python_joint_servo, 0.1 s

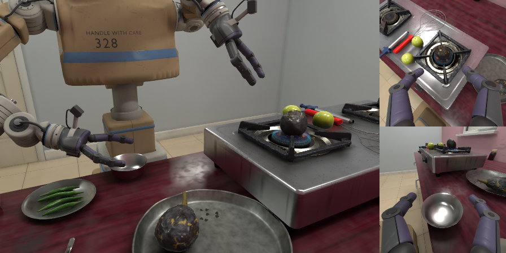R joints 42 47 -70 92 -13 19 137, 450 -99 66, 36 90 -26, 93 -37 -1, 109, tips 0 -63 146, 0 63 147. L joints 126 -11 -136 67 -71 16 -69, 570 190 247, 47 40 -79, 64 -77 0, 80, tips 0 49 147, 0 -48 147. Torso joints 442. Camera 1053 -196 344, -85 39 -34, 42 91 -1
right.servo_j([0.730, 0.812, -1.217, 1.613, -0.231, 0.323, 2.396])
right.gripper.move(0.109)
right.move_thumb(0.000, -0.063, 0.146)
right.move_index(0.000, 0.063, 0.147)
left.servo_j([2.200, -0.200, -2.378, 1.161, -1.234, 0.277, -1.210])
left.gripper.move(0.080)
left.move_thumb(0.000, 0.049, 0.147)
left.move_index(0.000, -0.048, 0.147)
torso.move(0.442)

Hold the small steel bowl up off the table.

right.servo_j([0.725, 0.804, -1.220, 1.600, -0.228, 0.327, 2.385])
right.move_index(0.000, 0.063, 0.146)
